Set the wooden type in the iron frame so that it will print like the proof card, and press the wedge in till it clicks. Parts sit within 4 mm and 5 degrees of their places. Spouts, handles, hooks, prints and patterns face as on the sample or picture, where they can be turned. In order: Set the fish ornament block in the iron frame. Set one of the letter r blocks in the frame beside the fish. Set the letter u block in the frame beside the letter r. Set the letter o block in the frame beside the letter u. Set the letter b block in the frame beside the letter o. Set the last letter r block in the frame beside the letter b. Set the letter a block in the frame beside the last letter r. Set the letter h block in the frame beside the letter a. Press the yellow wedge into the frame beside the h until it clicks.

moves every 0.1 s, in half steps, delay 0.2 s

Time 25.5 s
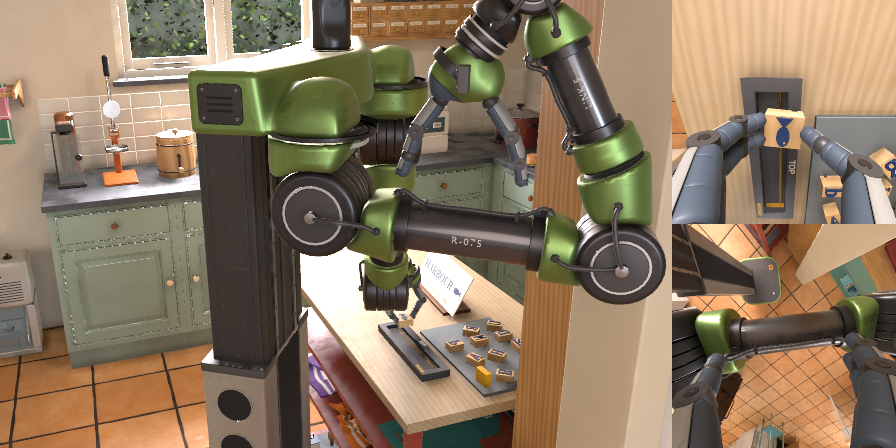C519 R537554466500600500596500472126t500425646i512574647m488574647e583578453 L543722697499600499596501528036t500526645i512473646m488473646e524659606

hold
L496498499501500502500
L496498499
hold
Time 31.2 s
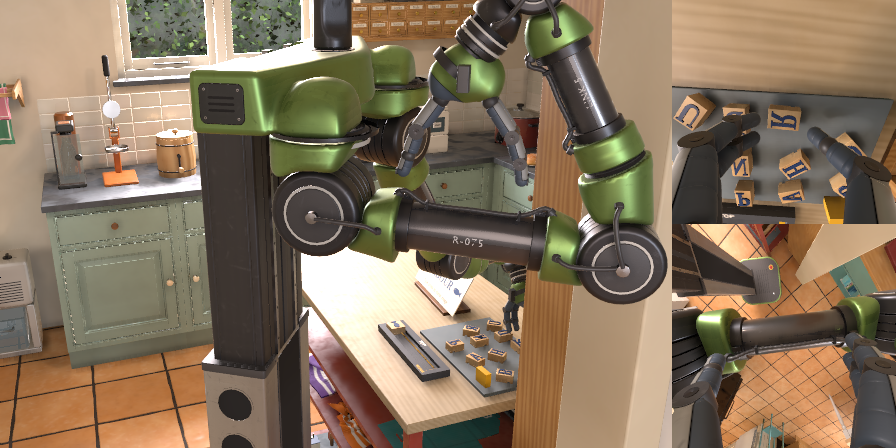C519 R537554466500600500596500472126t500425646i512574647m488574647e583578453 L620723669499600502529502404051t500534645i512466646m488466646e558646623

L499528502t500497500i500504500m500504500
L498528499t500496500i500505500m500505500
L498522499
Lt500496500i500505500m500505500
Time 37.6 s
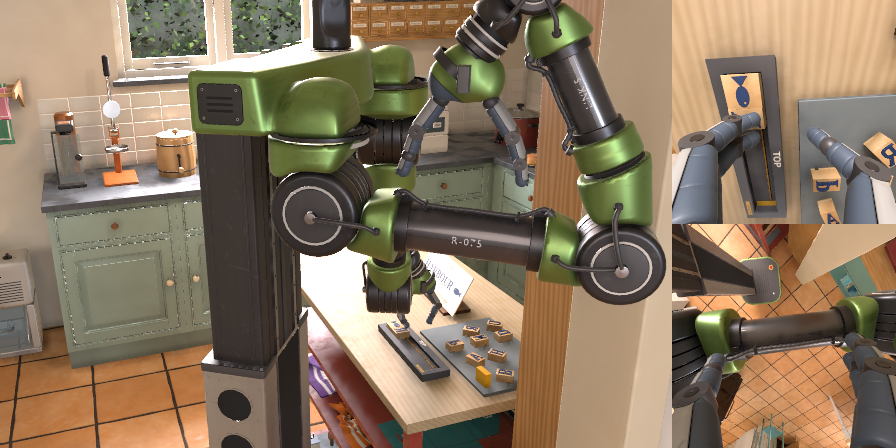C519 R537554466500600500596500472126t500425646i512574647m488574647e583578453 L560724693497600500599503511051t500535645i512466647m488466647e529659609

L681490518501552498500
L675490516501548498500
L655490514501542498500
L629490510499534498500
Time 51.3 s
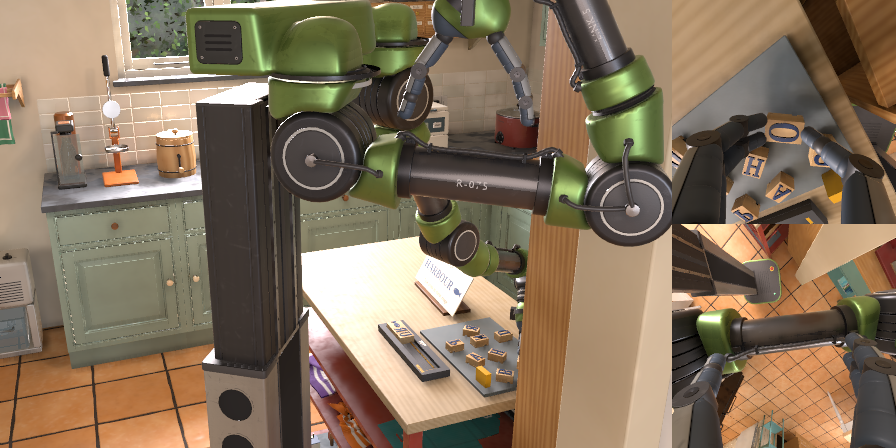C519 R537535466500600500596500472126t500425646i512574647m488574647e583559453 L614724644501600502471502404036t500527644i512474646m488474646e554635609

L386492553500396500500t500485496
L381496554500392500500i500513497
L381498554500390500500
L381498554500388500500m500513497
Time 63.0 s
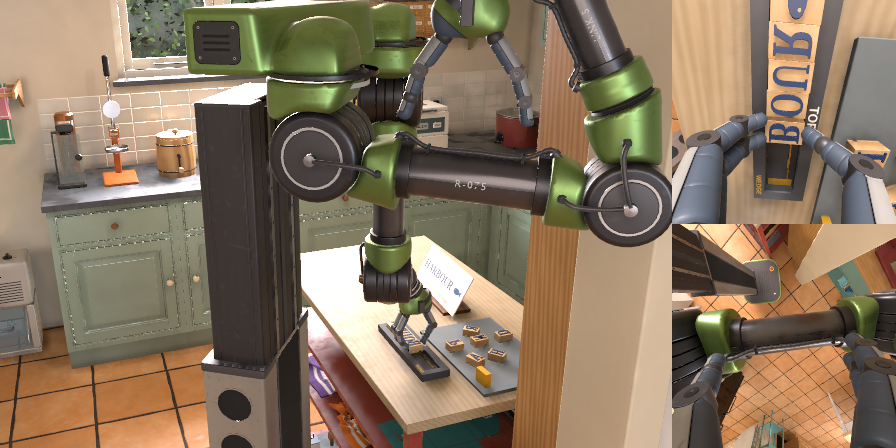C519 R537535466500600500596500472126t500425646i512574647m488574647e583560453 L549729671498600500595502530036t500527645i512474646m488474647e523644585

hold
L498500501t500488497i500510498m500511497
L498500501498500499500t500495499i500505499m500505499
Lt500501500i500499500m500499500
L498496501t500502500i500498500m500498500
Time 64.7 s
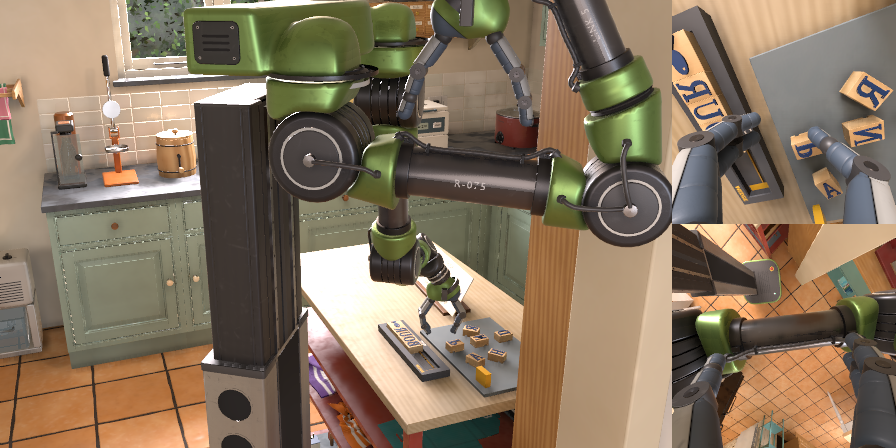C519 R537535466500600500596500472126t500425646i512574647m488574647e583560453 L574724683497600500599503483052t500535646i512466646m488466647e533639612

L572490530501534498500
L542492519500522500500
L520494508
hold
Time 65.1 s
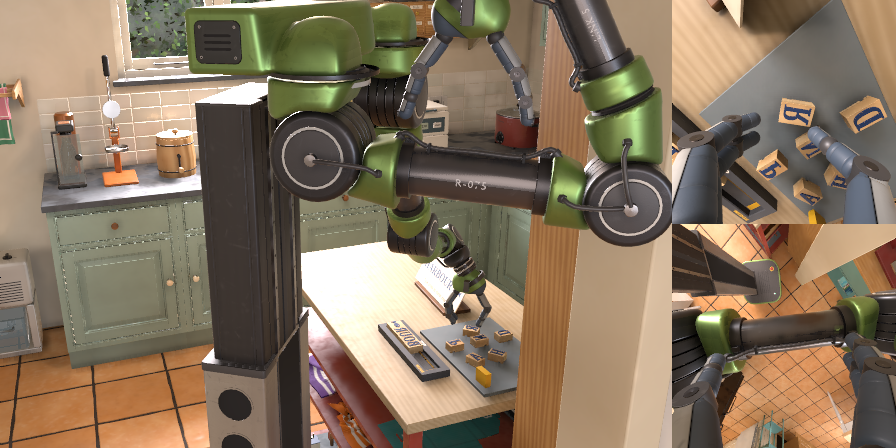C519 R537535467500600500596500472126t500425646i512574647m488574647e583559453 L590723691498600500591502459052t500535646i512466646m488466647e543631626

hold
hold
hold
L498506499501500498500
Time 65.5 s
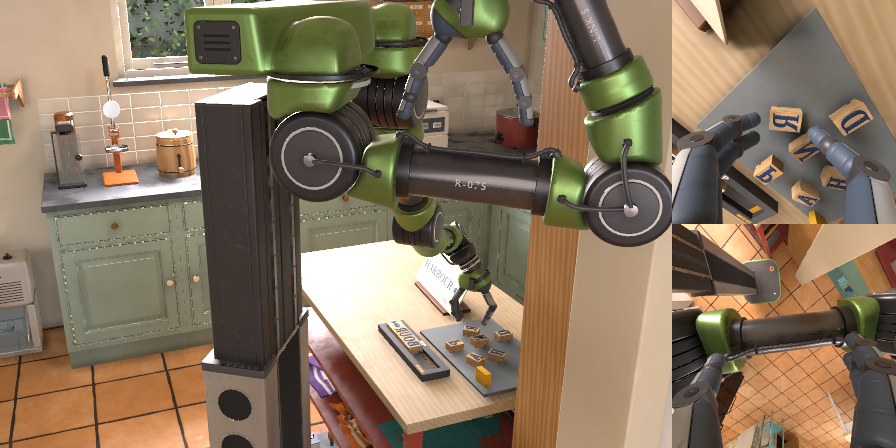C519 R537535466500600500596500472126t500425646i512574647m488574647e583559453 L592722691498600500590502456052t500535646i512466646m488466647e544630628

L499516498
L499526498
L499530498502500499500t500495500i500504500m500504500
L498526499i500505500m500505500
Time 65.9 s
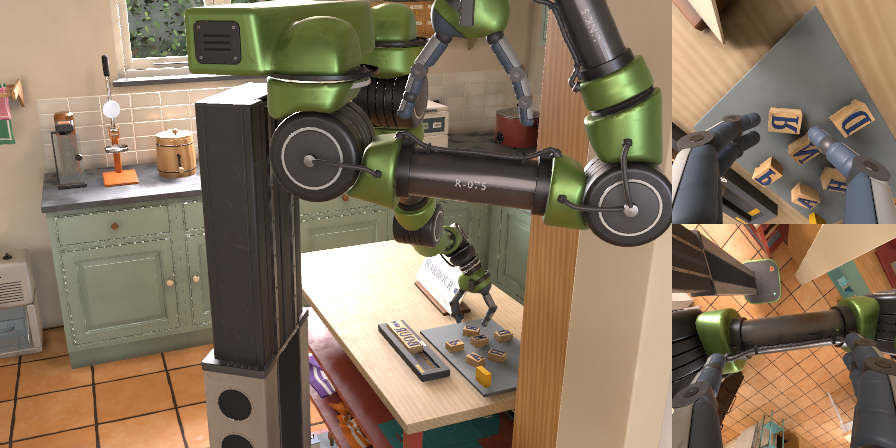C519 R537535466500600500596500472126t500425646i512574647m488574647e583559453 L592725691498600500590502456052t500535646i512466646m488466647e544629629

L497522497t500495500m500505500
L496514499t500494500i500505500m500505500
L498508499t500498500i500501500m500501500
Lt500491498i500506499m500506499
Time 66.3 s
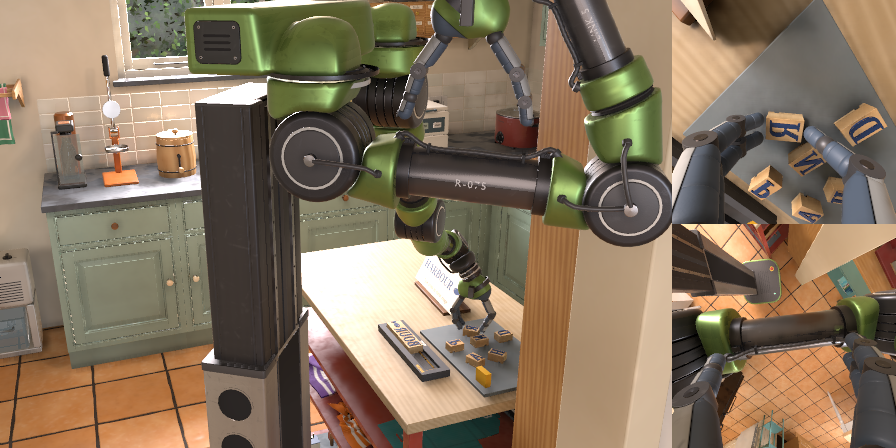C519 R537535466500600500596500472126t500425646i512574647m488574647e583559453 L592729691498600501590502456041t500530646i512471646m488471647e546627632

Lt500484495i500512497m500512497
L497492497t500480493i500515496m500515496
L497484497500502500500t500483494
L492472493500510500500t500484495
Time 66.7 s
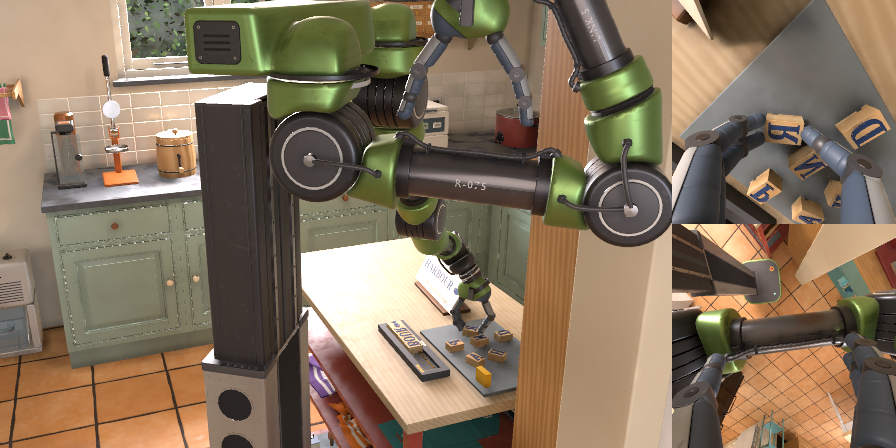C519 R537535466500600500596500472126t500425646i512574647m488574647e583559453 L592729691499600501590502456036t500526645i512472646m488472646e546627632

L486460490500522500500t500486496i500514497
L472460481500544500500i500513497m500514497
L459466471500566500500m500513497
L447476463500586500500
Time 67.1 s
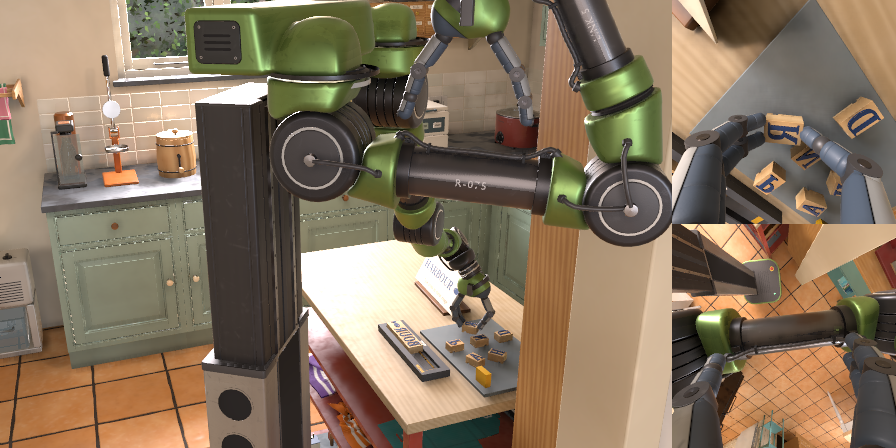C519 R537535466500600500596500472126t500425646i512574647m488574647e583559453 L590724690499600502582502443036t500526645i512472646m488473647e544630628

L438486456500602500500t500487496
L433492452500610500500i500512497
L430496449502614501500
L428496447506616500500
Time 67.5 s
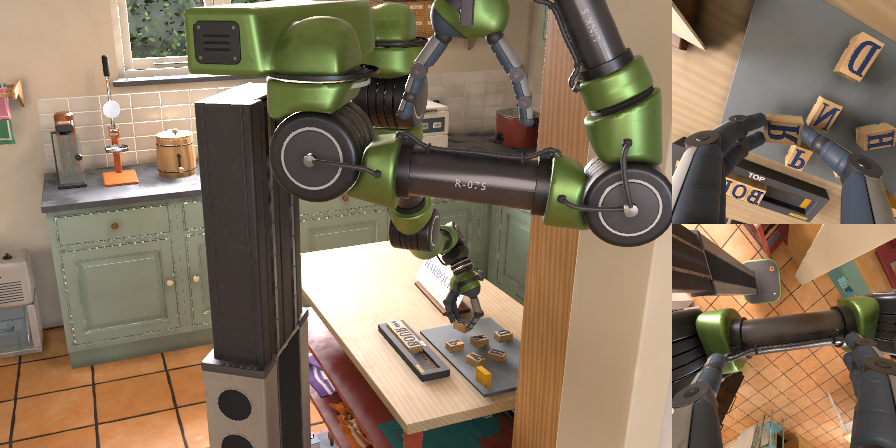C519 R537535466500600500596500472126t500425646i512574647m488574647e583559453 L581722683500600503542503409037t500526645i512473646m488473647e541632625

L428494447513616500500
L429494445517614499500
L429494445520614502500
L429494445515614505500
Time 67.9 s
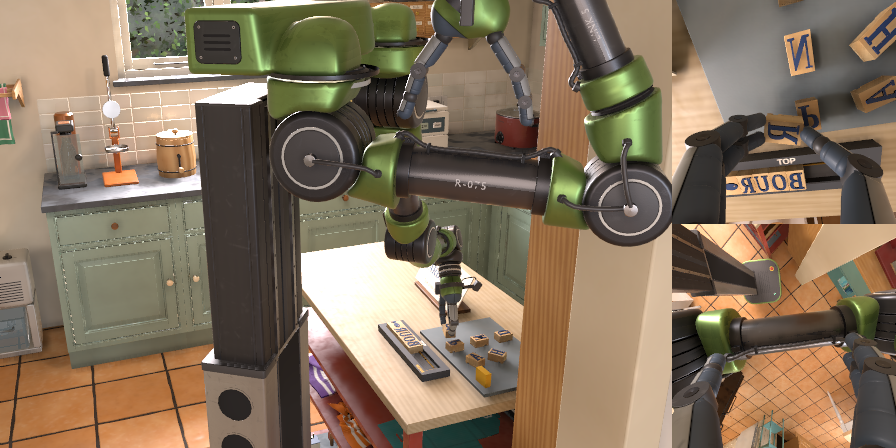C519 R537535467500600500596500472126t500425646i512574647m488574647e583559453 L572721677504600508490508401037t500526645i512473646m488473647e537637615

L430496447509614511500
L432498450498612514500
L435502453491606516500
L441504459487594517500
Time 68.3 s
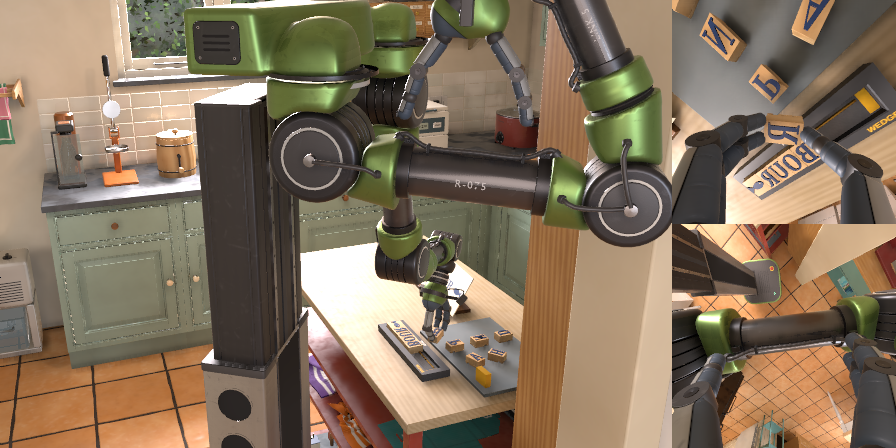C519 R537535466500600500596500472126t500425646i512574647m488574647e583559453 L561721669507599511435513425037t500526645i512473646m488473647e532642601

L450504464485578514500
L464502474489556509500
L478502483492534506500
L488500490495518503500
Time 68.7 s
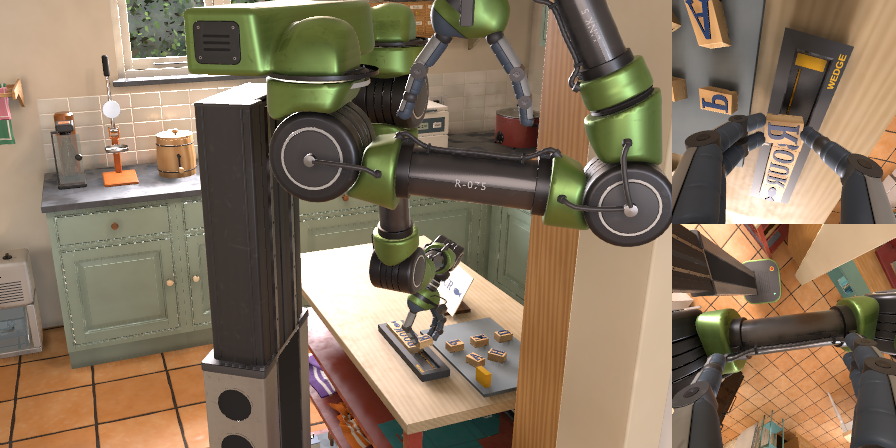C519 R537535466500600500596500472126t500425646i512574647m488574647e583559453 L553722663503600502408503461037t500526645i512473646m488473647e529643595

L493500496
hold
hold
hold
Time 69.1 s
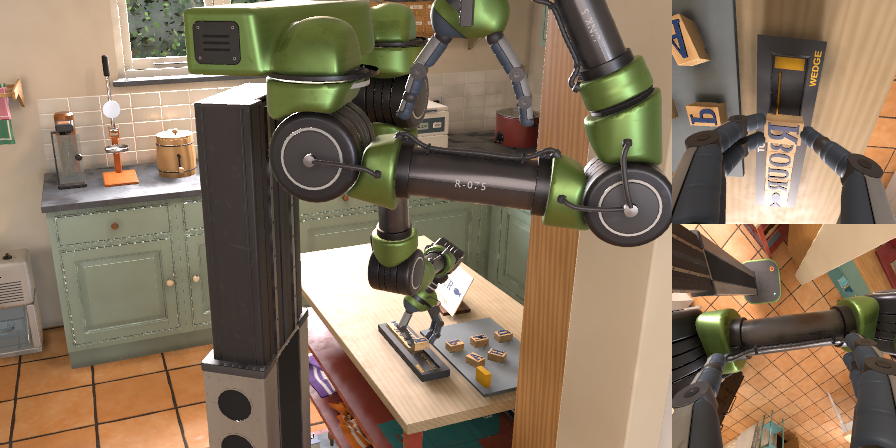C519 R537535466500600500596500472126t500425646i512574647m488574647e583559453 L552722662501600500405501469037t500526645i512473646m488473647e529643594

hold
L498502499
L498508499
L498512499502500499500
L498514499
L498514499
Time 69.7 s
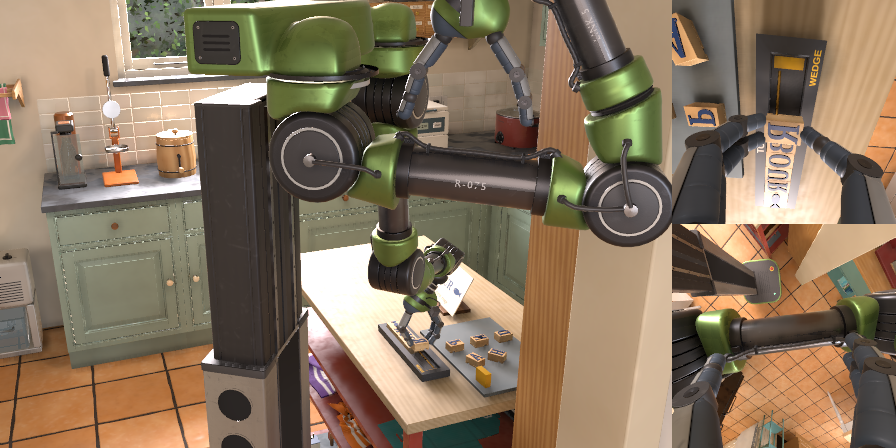C519 R537535466500600500596500472126t500425646i512574647m488574647e583559453 L552723662502600500405501469037t500526645i512473646m488473647e529643594

L498514499
L498514501
L497514503
L497514503
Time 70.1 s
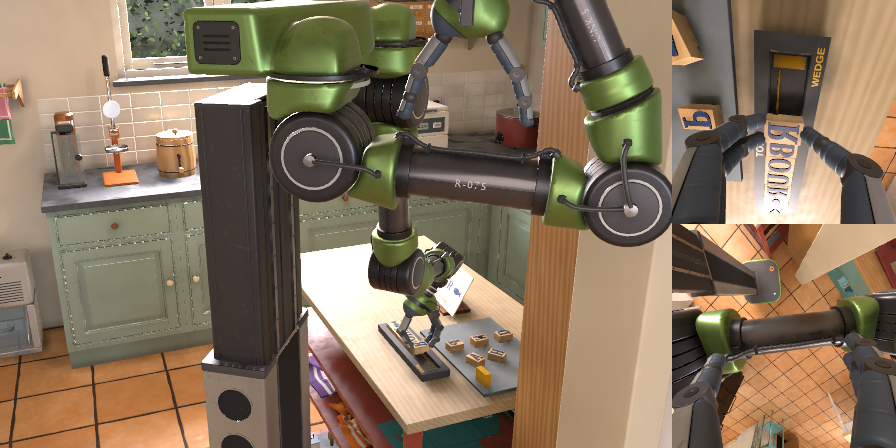C519 R537535466500600500596500472126t500425646i512574647m488574647e583559453 L552725662502600501405502469037t500526645i512473646m488473647e529643595

L496514505
L496512507
L496510507t500488497i500513497
L496506507
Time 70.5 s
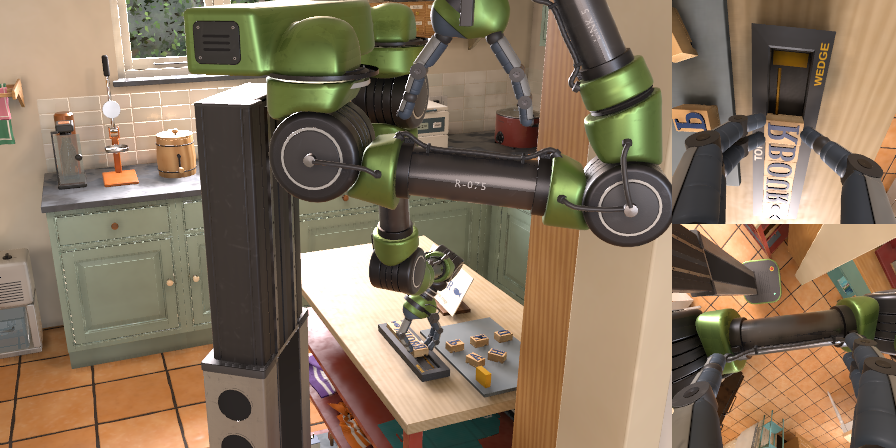C519 R537535466500600500596500472126t500425646i512574647m488574647e583559453 L552728663502600501405502469037t500526645i512473646m488473647e530643596

L496504505
L497502503
Li500511497m500511497
Lt500488497
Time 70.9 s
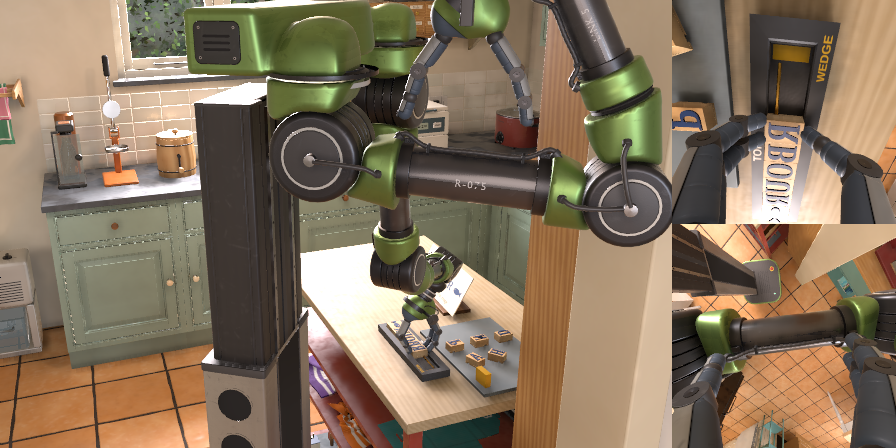C519 R537535466500600500596500472126t500425646i512574647m488574647e583559453 L552729664502600501405502469037t500527645i512473646m488473647e530642597

hold
Lt500489497
hold
Lt500493498i500507498m500507498
L498500501t500498500i500502500m500502500
Lt500501500i500499500m500499500
Lt500502500i500497500m500497500
L496494501t500503500i500496500m500496500
L498486499t500505500i500495500m500495500
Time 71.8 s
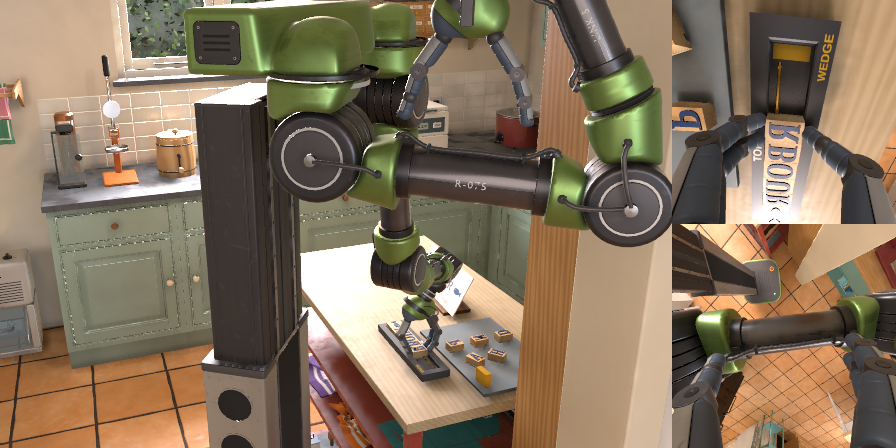C519 R537535466500600500596500472126t500425646i512574647m488574647e583559453 L552729664502600501405502469040t500529645i512472646m488472647e530642597

L501476498501496498500
L508472494502486499500
L517474491507470496500t500502500i500498500m500498500
L534480485511446493500
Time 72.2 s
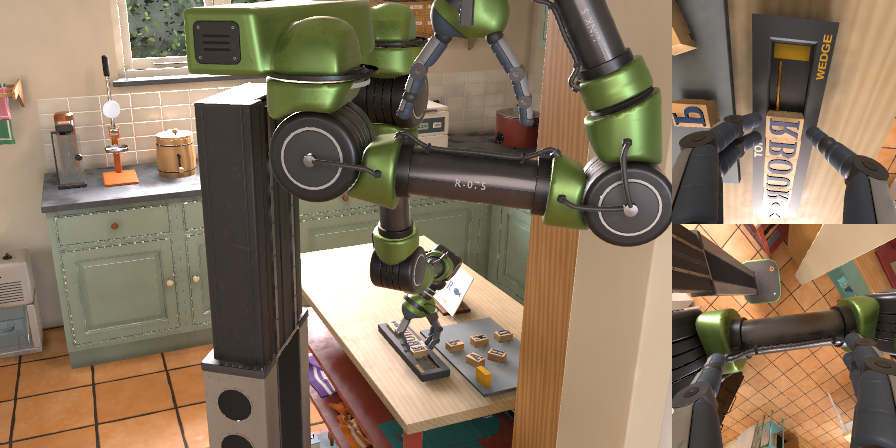C519 R537535466500600500596500472126t500425646i512574647m488574647e583559453 L552726664502600502406503465049t500534645i512467646m488467647e530642597

L548486481512424489500
L561488477511402485500
L569490473507390483500
L573492472498382485500
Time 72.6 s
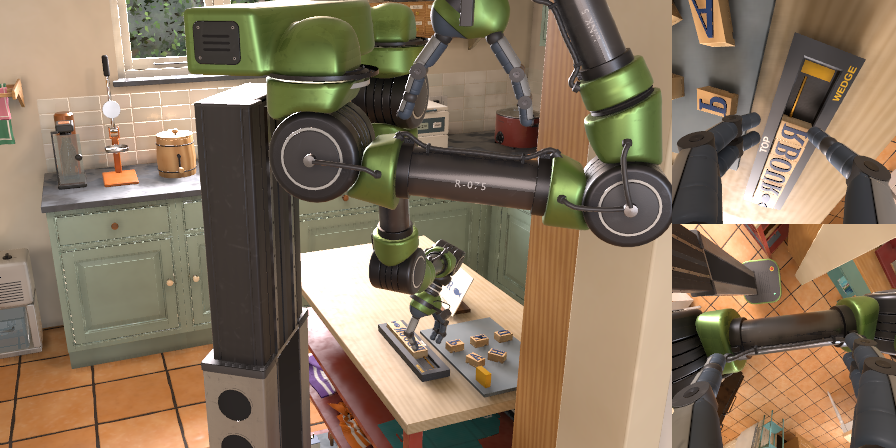C519 R537535466500600500596500472126t500425646i512574647m488574647e583559453 L559724662505599509423510437051t500535645i512466646m488466647e529643595

L575494473490378491500
L577494473483376495500
L579496474480376498500
L579496474479376500500
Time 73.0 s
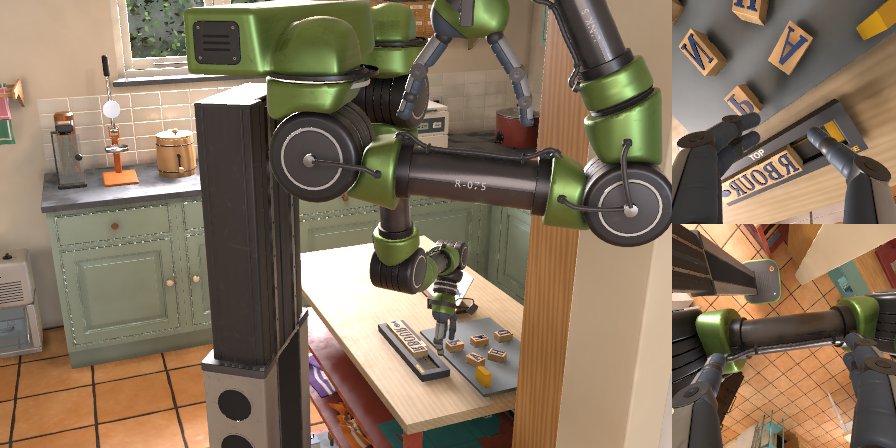C519 R537535466500600500596500472126t500425646i512574647m488574647e583559453 L570723658504599511476512404051t500535645i512466646m488466647e531642597

L575496475483382501500
L565494478487396500500
L552494480494414500500
L536496486496440499500
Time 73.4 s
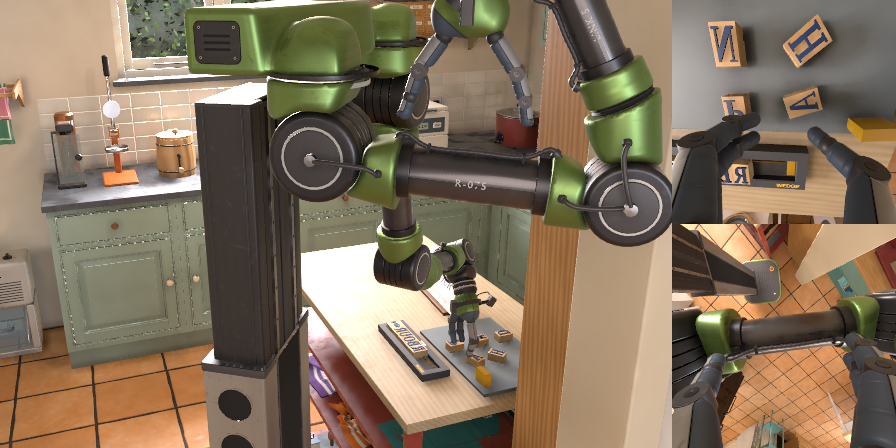C519 R537535466500600500596500472126t500425646i512574647m488574647e583559453 L582723654499600503538504408051t500535645i512466646m488466647e532642598

L521496492499464498500
hold
L502498499501492498500
hold
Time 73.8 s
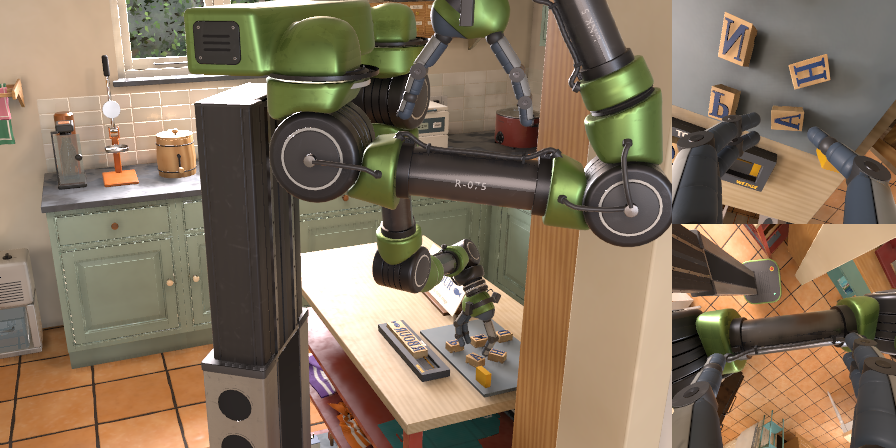C519 R537535466500600500596500472126t500425646i512574647m488574647e583559453 L587722653498600501561502421051t500535645i512466646m488466647e532642597

hold
hold
L497508497
L497516497
L497526497
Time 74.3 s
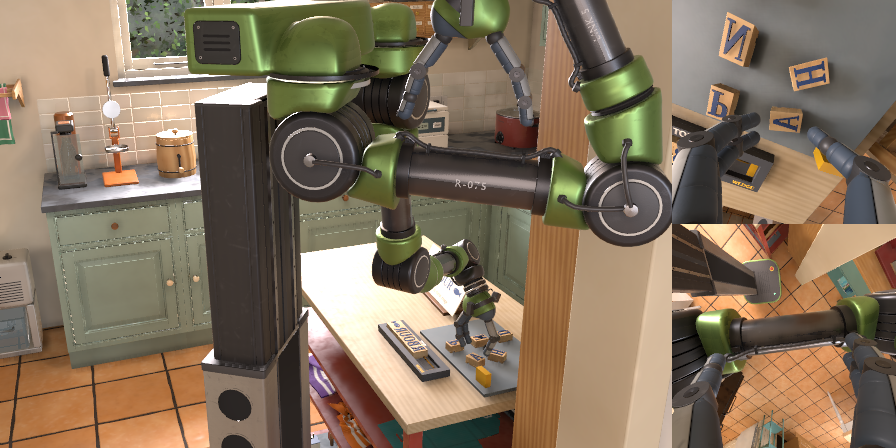C519 R537535466500600500596500472126t500425646i512574647m488574647e583559453 L587723653498600502562502421051t500535645i512466646m488466647e531642596

L499530498t500496500i500504500m500504500
L499528498t500495500i500505500m500505500
L499524498m500505500
L498516499t500495500i500505500m500505500
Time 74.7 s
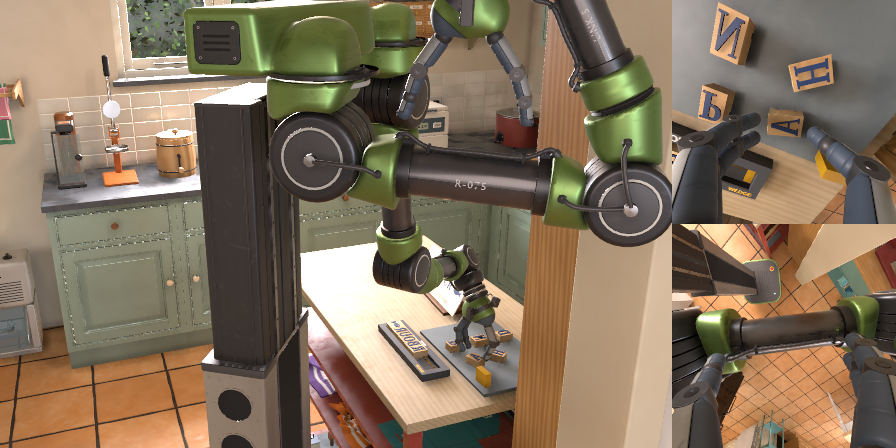C519 R537535466500600500596500472126t500425646i512574647m488574647e583559453 L587727652498600502562502421046t500532645i512469646m488469647e532642597

Lt500499500i500501500m500501500
Lt500492498i500506499m500506499
Lt500483495i500513497m500513497
L498494499t500475491i500519495m500520494
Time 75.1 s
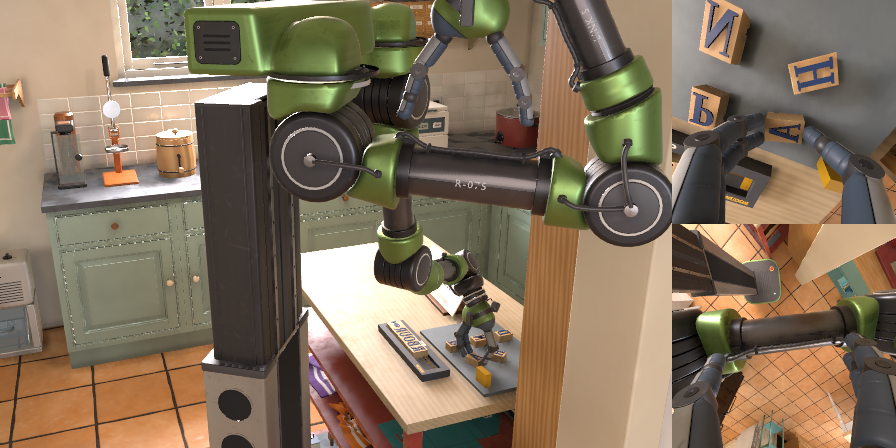C519 R537535466500600500596500472126t500425646i512574647m488574647e583559453 L587729652498600502562502421040t500529645i512472646m488472647e532642598

L498486499500502500500t500478492i500518495m500518494
L492472500500512500500t500480493m500518495
L485462500501524498500t500482494i500516495m500517495
L470460501502548499500t500483495i500515496m500516496
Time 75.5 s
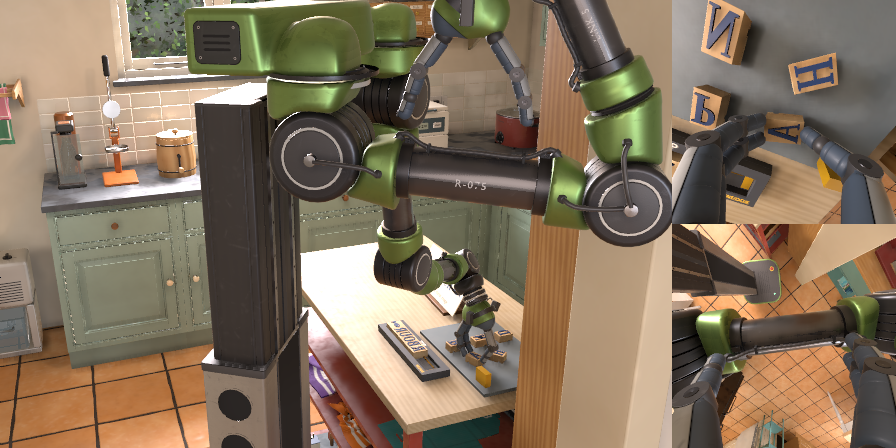C519 R537535466500600500596500472126t500425646i512574647m488574647e583559453 L587728652498600502561502420036t500526644i512473646m488473646e532642598

L456464501505572497500m500515496
L439474502511596497500t500484495
L430484502514612496500i500514496
L424490502520620498500
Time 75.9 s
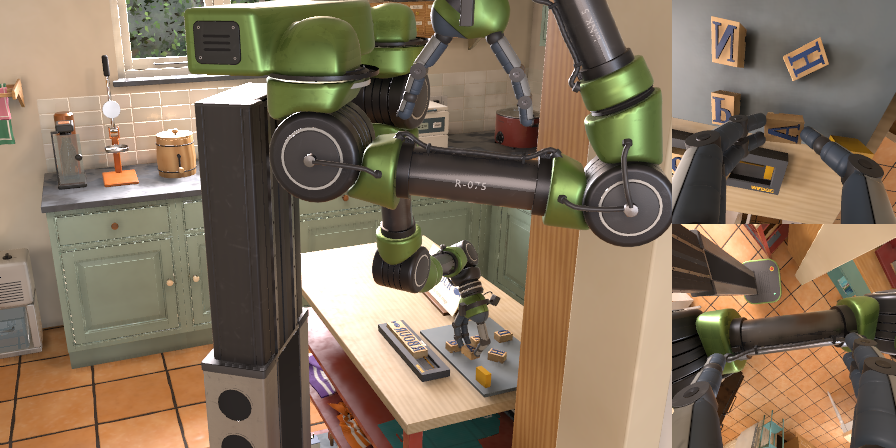C519 R537535466500600500596500472126t500425646i512574647m488574647e583559453 L582722653501600505532504405036t500526644i512473646m488473646e531642597

L424492502523624499500m500514496
L422494501522624505500t500485496
L422496503518624510500
L422498503507624517500
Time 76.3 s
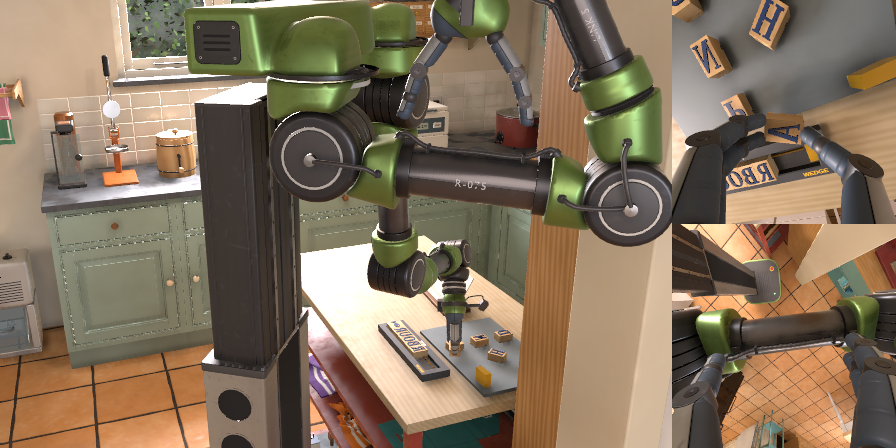C519 R537535466500600500596500472126t500425646i512574647m488574647e583559453 L571721654509599514469516406036t500526644i512473646m488473646e527643591

L425500506499620523500
L435502507491606522500
L446504506487588521500
L461504505485562514500
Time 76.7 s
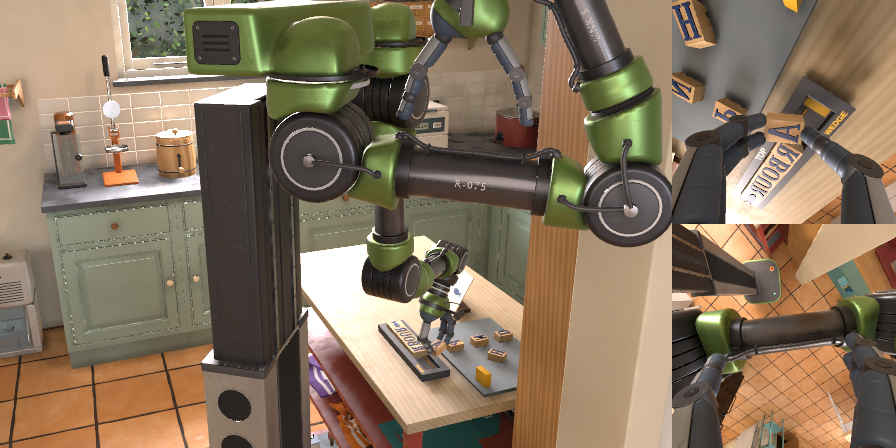C519 R537535466500600500596500472126t500425646i512574647m488574647e583559453 L558721655507599509415511449036t500527645i512473646m488473646e525643587

L474504503488538511500
L487502502492520506500
L494500500
hold
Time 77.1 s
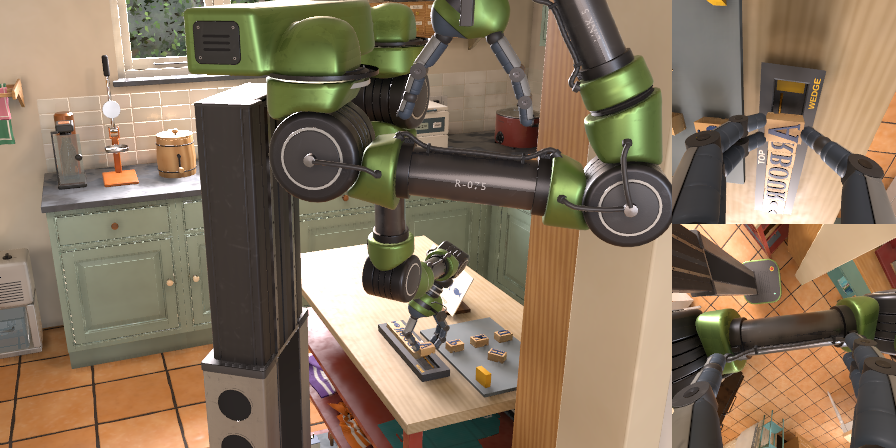C519 R537535466500600500596500472126t500425646i512574647m488574647e583559453 L554722655503600502405503468036t500527645i512473646m488473646e526643588

hold
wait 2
L498504501
L496508505500498500500
L496512505
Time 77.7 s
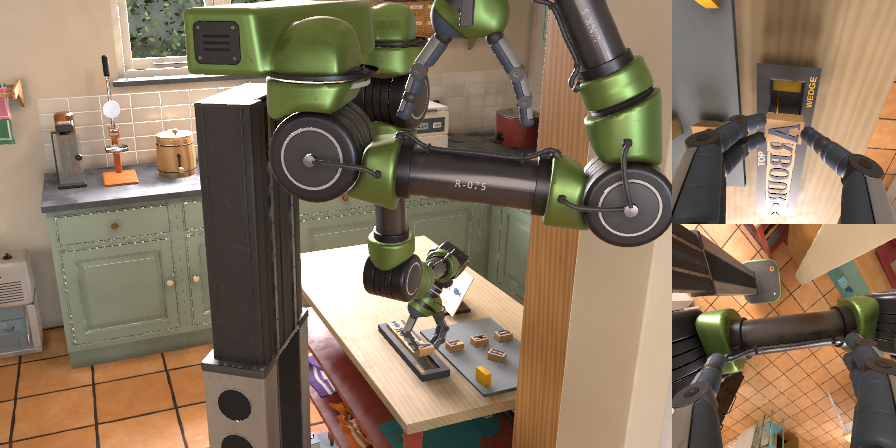C519 R537535466500600500596500472126t500425646i512574647m488574647e583559453 L554722655502600501405503469036t500527645i512473646m488473646e526643589

L497512503
L498514499499500502500
L498514499
L498514501
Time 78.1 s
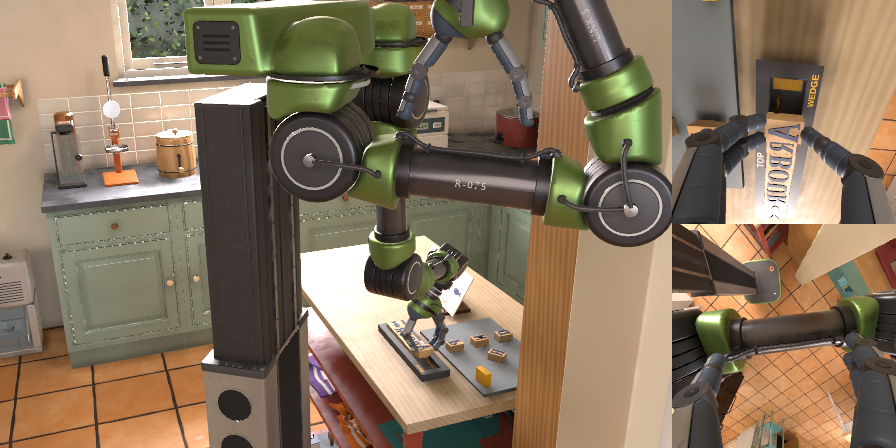C519 R537535466500600500596500472126t500425646i512574647m488574647e583559453 L554724656502600501405502468036t500527645i512473646m488473646e527643590

L497514503
L497514503
L496514505
L496514507
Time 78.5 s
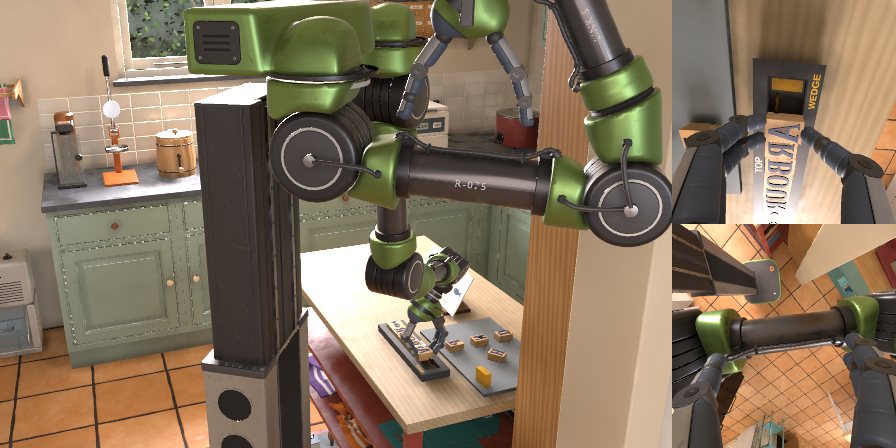C519 R537535466500600500596500472126t500425646i512574647m488574647e583559453 L554727656501600501405501469036t500527645i512473646m488473646e528643591

L495512509
L496508507
L496506505
hold
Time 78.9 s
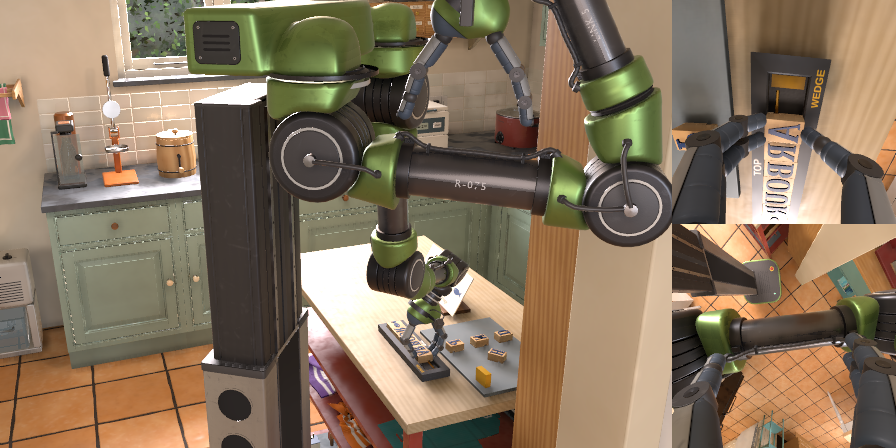C519 R537535466500600500596500472126t500425646i512574647m488574647e583559453 L554729657501600500405501469036t500527645i512473646m488473646e528643593

hold
hold
Lt500490498i500509498m500510498
L498500501t500497499i500503499m500503499
L498498501t500501500i500499500m500499500
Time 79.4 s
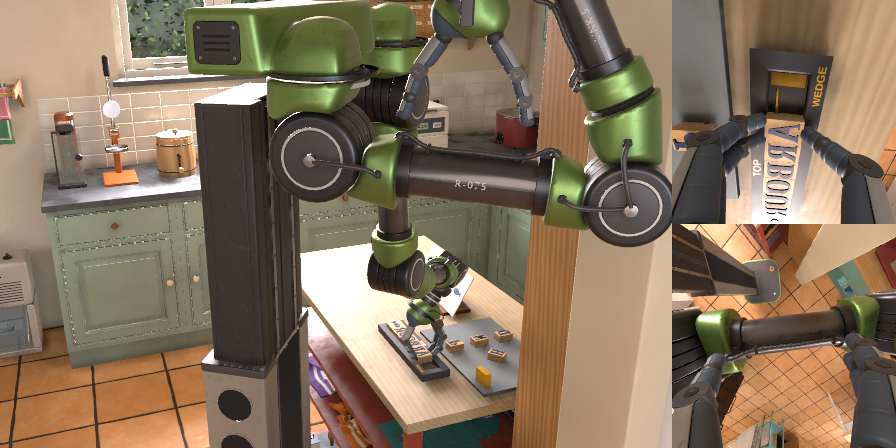C519 R537535466500600500596500472126t500425646i512574647m488574647e583559453 L554729658501600501405501469037t500527645i512473646m488473646e529643593

L498496501t500502500i500498500m500498500
L498486501t500503500i500497500m500497500
L498478499501498498500t500504500i500496500m500496500
L507472498503488497500
L518474495506476495500t500503500i500497500m500496500
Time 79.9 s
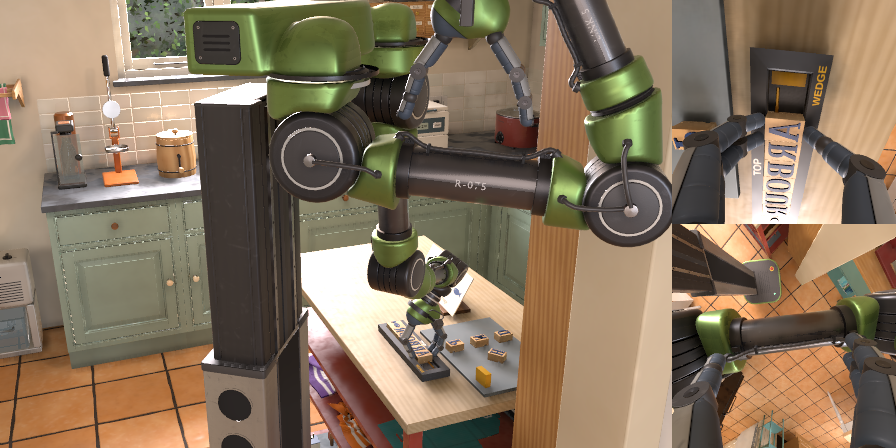C519 R537535466500600500596500472126t500425646i512574647m488574647e583559453 L554728658501600501405501469042t500530645i512471646m488471646e528643593

L537478495511452493500t500503500i500498500
L554484495512430489500
L570488498511410485500i500499500
L580490499507396483500
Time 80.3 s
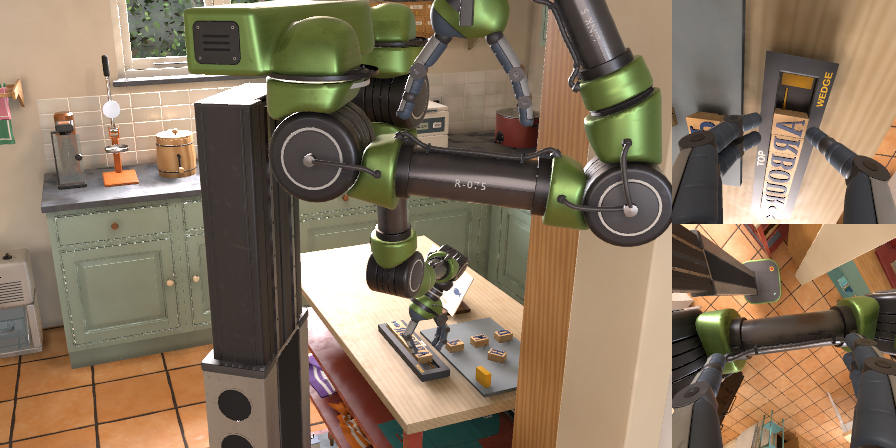C519 R537535466500600500596500472126t500425646i512574647m488574647e583559453 L557725657504600505411505455049t500534645i512467646m488467646e528643592

L588492500498386487500
L590494500490380491500
L592496499482378497500
L592496499481376500500
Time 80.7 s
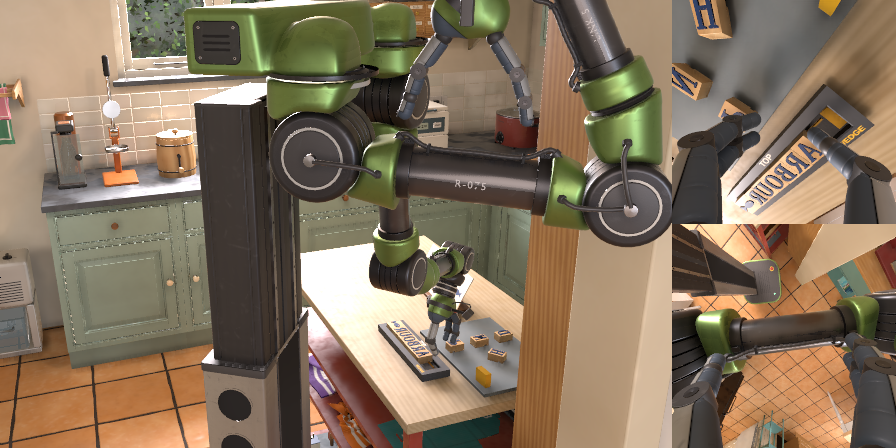C519 R537535466500600500596500472126t500425646i512574647m488574647e583559453 L572723658506599512456513411051t500535645i512467646m488466646e531642597

L592496499481376500500
L592496499485374502500
L590494498490374499500
L589494498494376498500
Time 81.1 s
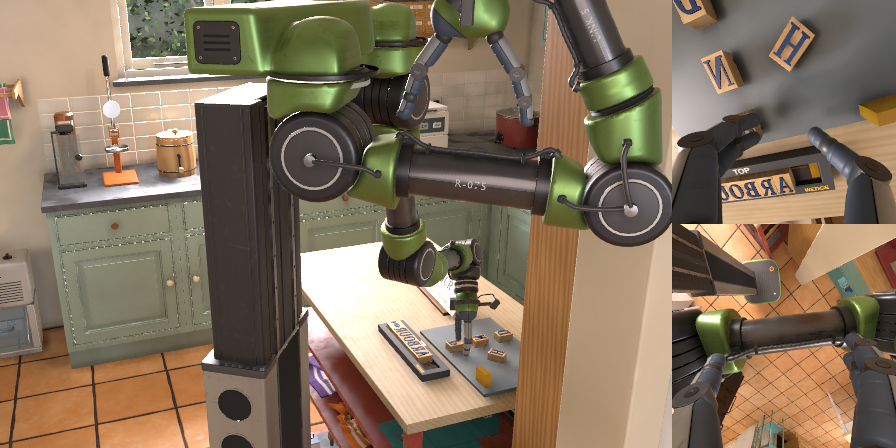C519 R537535466500600500596500472126t500425646i512574647m488574647e583559453 L584723658500600506511506401051t500535645i512467646m488466646e537640604

L578494497497390497500
L566494497499408498500
L547494498499434498500
L528496498501458498500
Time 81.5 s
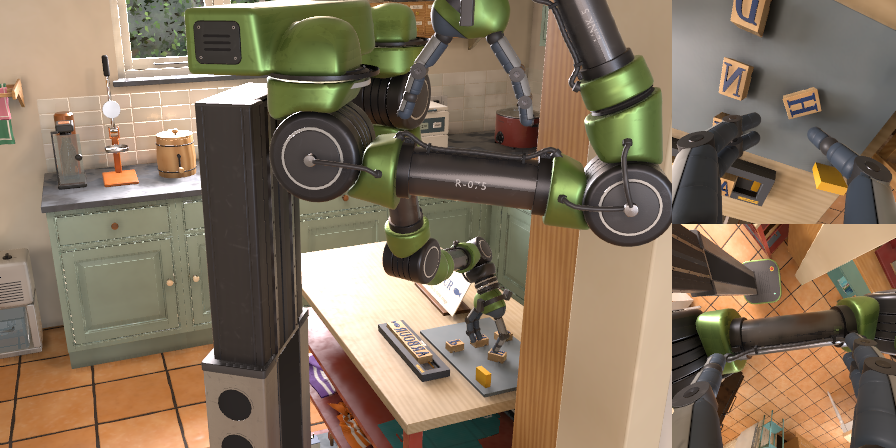C519 R537535466500600500596500472126t500425646i512574647m488574647e583559453 L598723658497600502568503426051t500535645i512467646m488466646e538640603

L513498500501478498500
hold
L500498500
hold
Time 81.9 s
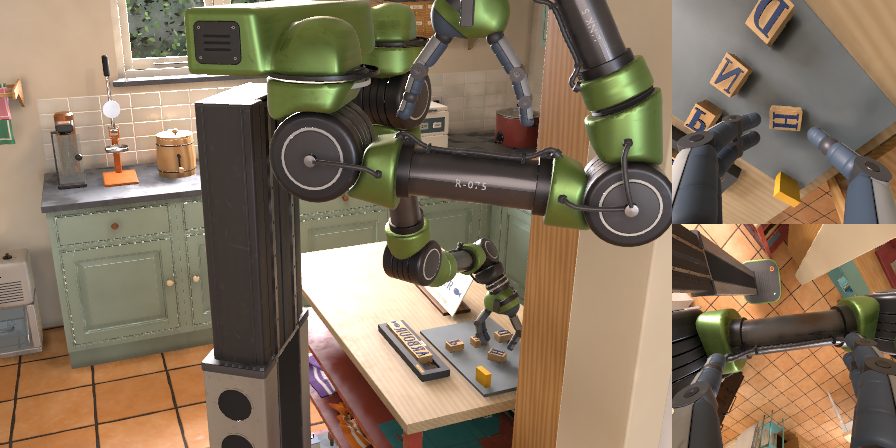C519 R537535466500600500596500472126t500425646i512574647m488574647e583559453 L603722657497600501583503445051t500535645i512467646m488466646e538641602

hold
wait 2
L498506499
L498514499
L498524499
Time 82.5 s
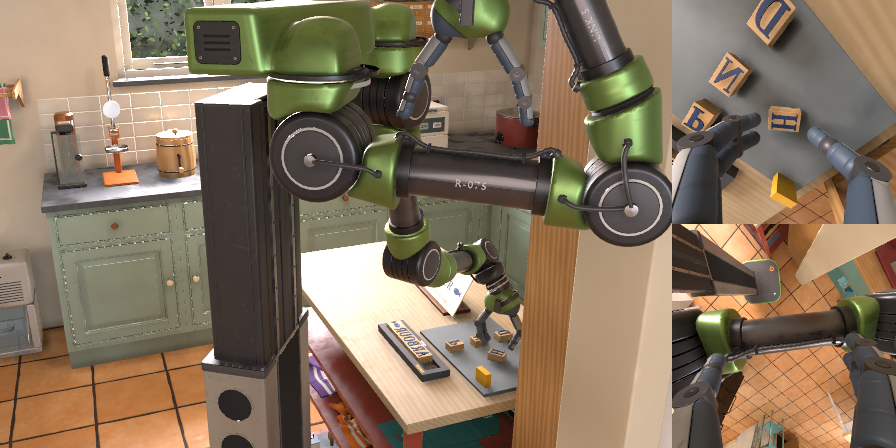C519 R537535466500600500596500472126t500425646i512574647m488574647e583559453 L603723657498600501583502445051t500535645i512467646m488466646e538641602

L496530499t500496500i500503500m500504500
L496530499501500498500i500504500m500505500
L496524499
L498516499t500496500i500504500m500505500
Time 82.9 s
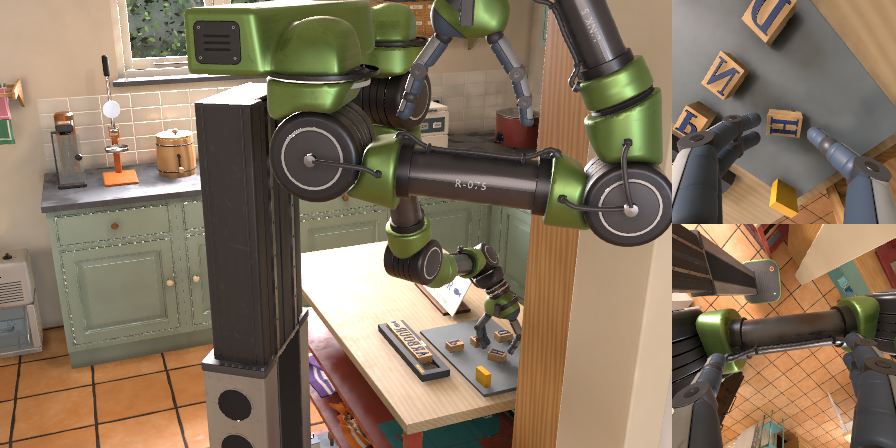C519 R537535466500600500596500472126t500425646i512574647m488574647e583559453 L603727657498600501583502445046t500532645i512469646m488469646e539640603

Lt500496500i500504500m500504500
Lt500496500i500504500
L498498499t500493499i500505499m500506499
L498494499t500482495i500513497m500514496
